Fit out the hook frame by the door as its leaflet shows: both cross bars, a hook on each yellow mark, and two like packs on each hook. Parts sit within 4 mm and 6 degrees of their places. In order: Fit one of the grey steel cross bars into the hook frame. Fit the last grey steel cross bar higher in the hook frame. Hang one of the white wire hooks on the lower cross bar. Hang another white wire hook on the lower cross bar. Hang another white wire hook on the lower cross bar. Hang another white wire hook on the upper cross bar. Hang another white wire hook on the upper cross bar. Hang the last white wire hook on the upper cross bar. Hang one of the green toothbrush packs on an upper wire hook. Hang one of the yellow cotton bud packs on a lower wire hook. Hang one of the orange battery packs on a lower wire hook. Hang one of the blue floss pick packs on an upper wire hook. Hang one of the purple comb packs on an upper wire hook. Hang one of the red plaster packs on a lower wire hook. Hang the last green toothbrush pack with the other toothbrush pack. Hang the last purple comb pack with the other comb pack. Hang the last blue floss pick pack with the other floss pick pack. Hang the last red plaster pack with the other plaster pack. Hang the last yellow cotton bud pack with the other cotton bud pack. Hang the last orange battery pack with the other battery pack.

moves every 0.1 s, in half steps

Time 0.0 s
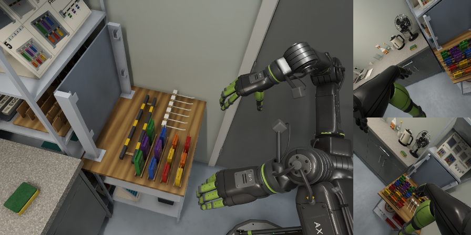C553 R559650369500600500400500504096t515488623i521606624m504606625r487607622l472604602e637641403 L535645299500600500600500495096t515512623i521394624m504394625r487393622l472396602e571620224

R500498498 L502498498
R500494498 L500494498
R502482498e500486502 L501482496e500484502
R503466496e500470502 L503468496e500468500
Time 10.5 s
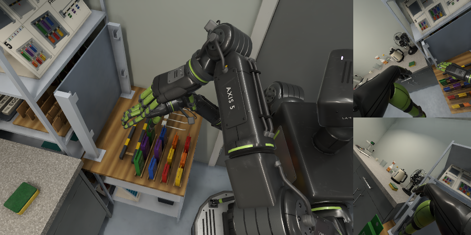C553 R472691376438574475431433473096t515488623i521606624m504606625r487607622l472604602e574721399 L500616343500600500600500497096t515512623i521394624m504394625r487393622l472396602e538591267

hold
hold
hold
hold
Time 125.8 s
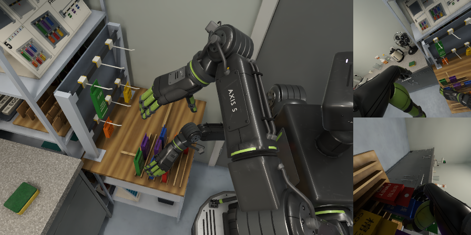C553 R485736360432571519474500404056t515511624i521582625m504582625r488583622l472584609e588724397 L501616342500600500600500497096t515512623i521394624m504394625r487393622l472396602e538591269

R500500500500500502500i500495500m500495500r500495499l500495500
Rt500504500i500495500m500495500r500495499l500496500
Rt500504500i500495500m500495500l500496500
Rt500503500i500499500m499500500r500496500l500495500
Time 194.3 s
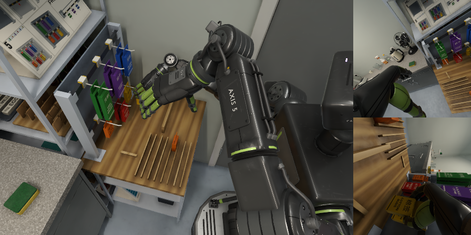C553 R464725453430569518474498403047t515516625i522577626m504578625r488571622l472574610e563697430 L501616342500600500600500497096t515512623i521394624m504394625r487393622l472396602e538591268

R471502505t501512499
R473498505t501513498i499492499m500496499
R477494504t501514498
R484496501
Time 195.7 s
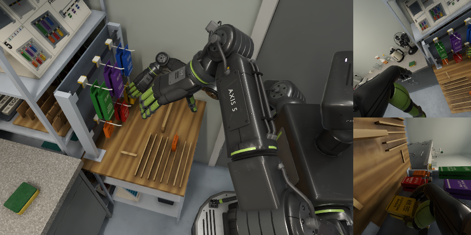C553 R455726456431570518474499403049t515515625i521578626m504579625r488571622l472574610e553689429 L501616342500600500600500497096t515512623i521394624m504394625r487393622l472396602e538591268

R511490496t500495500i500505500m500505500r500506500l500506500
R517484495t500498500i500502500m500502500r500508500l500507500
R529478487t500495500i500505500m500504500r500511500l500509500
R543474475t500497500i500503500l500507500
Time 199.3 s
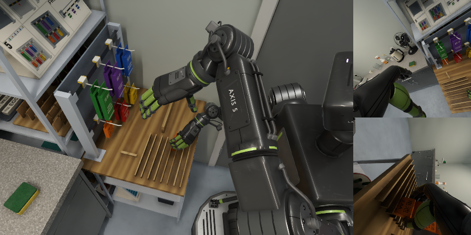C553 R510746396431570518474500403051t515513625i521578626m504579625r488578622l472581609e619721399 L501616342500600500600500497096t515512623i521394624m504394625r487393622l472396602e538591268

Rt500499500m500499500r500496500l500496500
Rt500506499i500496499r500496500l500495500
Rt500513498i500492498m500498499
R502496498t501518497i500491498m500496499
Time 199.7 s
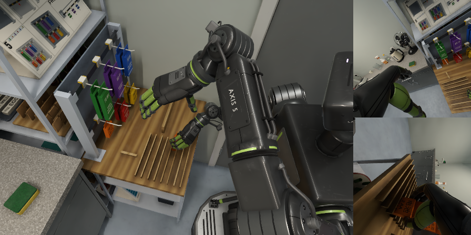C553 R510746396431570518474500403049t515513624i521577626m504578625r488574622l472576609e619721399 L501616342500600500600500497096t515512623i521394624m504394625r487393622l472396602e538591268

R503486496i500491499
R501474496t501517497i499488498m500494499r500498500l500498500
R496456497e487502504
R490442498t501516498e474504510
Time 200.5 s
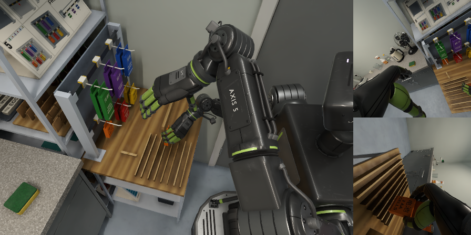C553 R498731395431570518474500403047t515515624i521577625m504578625r488571621l472573609e603722404 L501616342500600500600500497096t515512623i521394624m504394625r487393622l472396602e538591268

R391480495t501516498i500489499e387498499
R391478495e389488499
R393476496t500515498i500490499e391480499
R395476498m500495499e395474496
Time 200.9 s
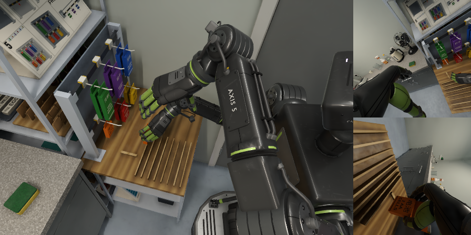C553 R474727395431570517474499403047t515515624i521577626m504578625r488571621l472573609e579720404 L500616342500600500600500497096t515512623i521394624m504394625r487393622l472396602e538591268

R405480500t500514498
R420484502t501513498i500491499
R447490503502500500500
R471494503
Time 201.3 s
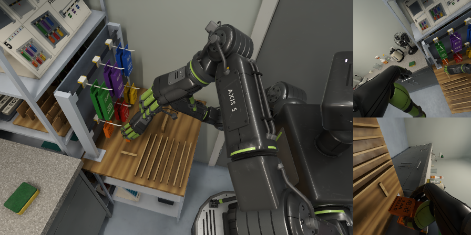C553 R457725396431570517474499403047t515515624i521577626m504578625r488571621l472573609e562714404 L500616342500600500600500497096t515512623i521394624m504394625r487393622l472396602e538591268

R489496502m500496499
R498496500
hold
hold
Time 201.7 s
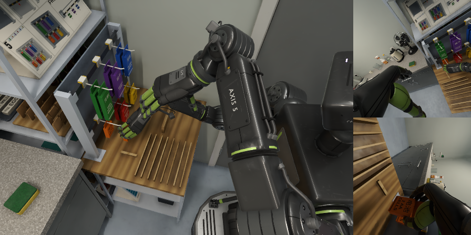C553 R454724397431570518474499403048t515515624i521577626m504578625r488571621l472573609e561713404 L501616342500600500600500497096t515512623i521394624m504394625r487393622l472396602e538591268

R496498497500502502500
R488496498498502502500
R482494501
R477496502
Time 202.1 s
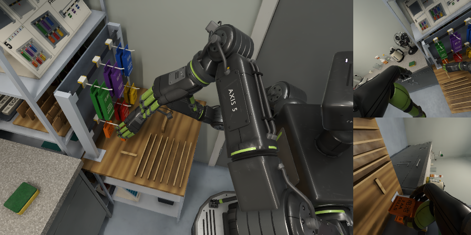C553 R451724397431570518473498404048t515515624i521577626m504578625r488571621l472573609e559712404 L501616342500600500600500497096t515512623i521394624m504394625r487393622l472396602e538591268

R475500504
R473504505
R470502507
R471498505
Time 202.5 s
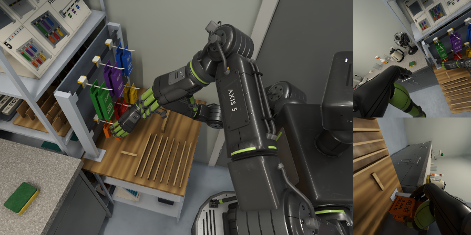C553 R445725399431570518473498404048t515515624i521577626m504578625r488571621l472573609e554709404 L501616342500600500600500497096t515512623i521394624m504394625r487393622l472396602e538591268

R477496504
R485496504
R492498501
R496500499
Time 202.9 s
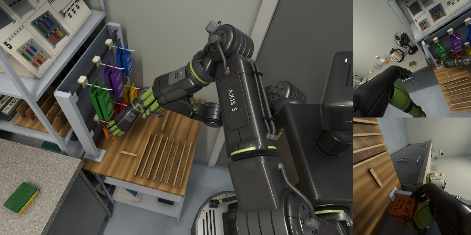C553 R441726399431570518473498404048t515515624i521577626m504578625r488571621l472573609e550706404 L501616342500600500600500497096t515512623i521394624m504394625r487393622l472396602e538591268

hold
R500496498
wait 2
R502498500
R500500500t500510499i499493499m501497499
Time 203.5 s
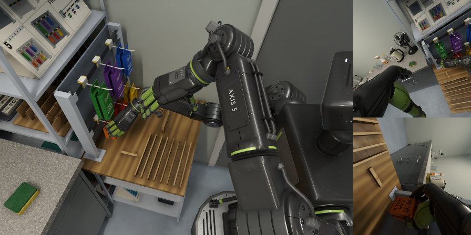C553 R441726400431570518473498404048t515515624i521577626m504578625r488571621l472573609e550706403 L501616342500600500600500497096t515512623i521394624m504394625r487393622l472396602e538591268

R500500500500500498500t500503500i500498500m500499500
Rt500499500i500501500m500501500r500501500l500501500
R502496498t500497500i500503500m500503500r500504500l500504500
R504494499t500495500i500505500m500505500r500506500l500506500
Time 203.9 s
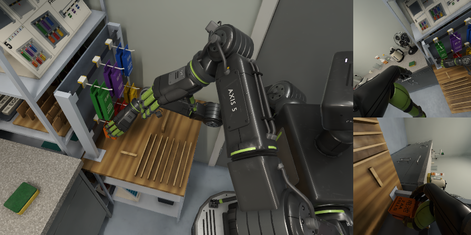C553 R440726400431571518473498404051t515513624i521579626m504579625r488573622l472574609e549706404 L501616342500600500600500497096t515512623i521394624m504394625r487393622l472396602e538591268

R509490497500500502500t500493500i500508500m500507500r500513500l500514500
R515486495t500496500i500506500m500505500
R528478491i500503500l501507500
R543466487502500500500e524520500
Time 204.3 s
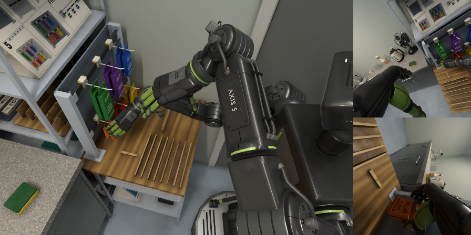C553 R443723399431570517474498404063t515508624i521586626m504585625r488585622l472588609e552707404 L501616342500600500600500497096t515512623i521394624m504394625r487393622l472396602e538591268

R564462483e538526501
R579460477e548530504
R590460475500502498500e556528508
R596462474e556528508
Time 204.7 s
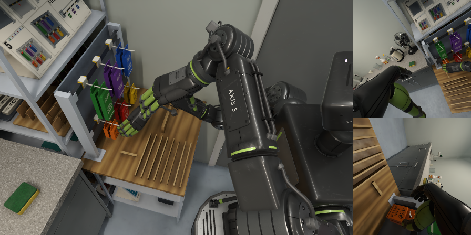C553 R459716395431570519473499404063t515508624i521586626m504586625r488585621l473588609e562714405 L501616342500600500600500497096t515512623i521394624m504394625r487393622l472396602e538591268

R592462475e554522505
R585468476e548518504
R564474481e534512504
R541484487e520508501
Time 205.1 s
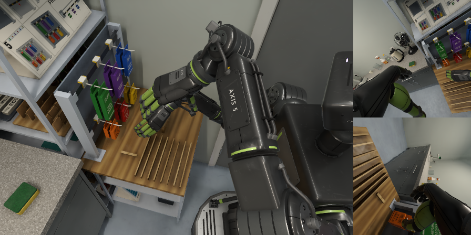C553 R477709390431570519473499404063t515508624i521586626m504586625r488585621l473588609e573718406 L501616342500600500600500497096t515512623i521394624m504394625r487393622l472396602e538591268

R519490493
hold
hold
hold
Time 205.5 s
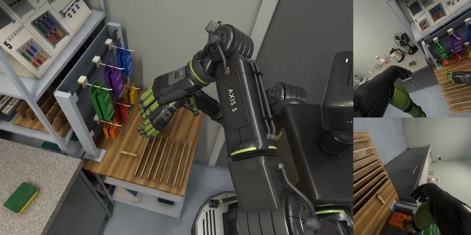C553 R479708390432570519473499404063t515508624i521586626m504586625r488585621l473588609e574718406 L501616342500600500600500497096t515512623i521394624m504394625r487393622l472396602e538591268

hold
hold
hold
hold
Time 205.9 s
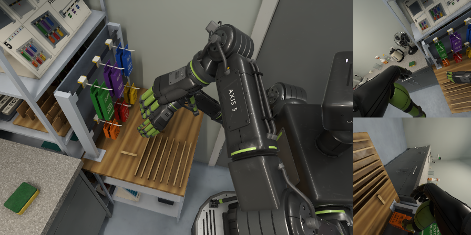C553 R479708390432570519473499404063t515508624i521586626m504586625r488585621l473588609e574718406 L501616342500600500600500497096t515512623i521394624m504394625r487393622l472396602e538591268

hold
hold
hold
hold
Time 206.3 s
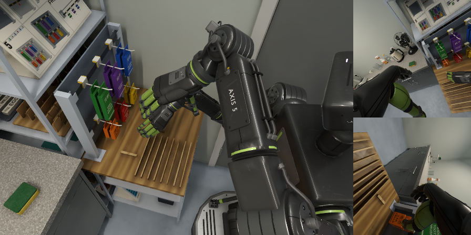C553 R479708390432570519473499404063t515508624i521586626m504586625r488585621l473588609e574718406 L501616342500600500600500497096t515512623i521394624m504394625r487393622l472396602e538591268

done
